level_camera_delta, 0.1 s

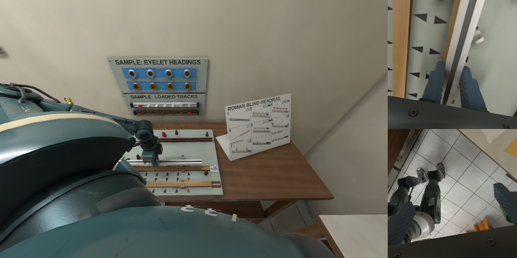R 405 124 -112, 0 100 0, 77 0 -64, 110. L -182 535 346, 0 100 1, -2 -1 100, 22. Base. Head 40 43. Camera 616, 0 68 73, 100 0 0

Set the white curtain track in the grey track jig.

R500500500 L500504494500500500494 B500500500 E500500
